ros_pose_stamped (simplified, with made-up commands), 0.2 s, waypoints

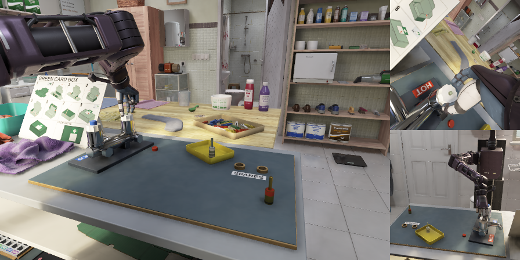R 650 -37 955, 0 0 -100, 98 17 0, 48, tips 13 8 105, 20 69 105, 5 70 105, -8 34 55, -18 33 50. Base. Camera -88 -573 1155, 90 32 -30, 34 -94 -1
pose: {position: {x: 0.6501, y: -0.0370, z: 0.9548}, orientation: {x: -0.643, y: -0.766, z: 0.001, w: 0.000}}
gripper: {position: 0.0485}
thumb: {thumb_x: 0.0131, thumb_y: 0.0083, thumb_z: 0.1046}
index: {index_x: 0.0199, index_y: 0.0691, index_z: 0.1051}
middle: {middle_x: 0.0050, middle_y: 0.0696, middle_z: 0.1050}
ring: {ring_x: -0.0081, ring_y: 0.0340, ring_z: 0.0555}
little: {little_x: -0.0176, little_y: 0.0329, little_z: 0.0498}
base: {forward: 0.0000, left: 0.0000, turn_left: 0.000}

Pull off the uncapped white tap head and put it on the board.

pose: {position: {x: 0.6501, y: -0.0371, z: 0.9390}, orientation: {x: -0.643, y: -0.766, z: 0.000, w: 0.000}}
gripper: {position: 0.0409}
thumb: {thumb_x: 0.0130, thumb_y: 0.0122, thumb_z: 0.1046}
index: {index_x: 0.0200, index_y: 0.0639, index_z: 0.1051}
middle: {middle_x: 0.0050, middle_y: 0.0648, middle_z: 0.1050}
ring: {ring_x: -0.0082, ring_y: 0.0341, ring_z: 0.0555}
little: {little_x: -0.0174, little_y: 0.0328, little_z: 0.0498}
base: {forward: 0.0000, left: -0.0002, turn_left: 0.000}
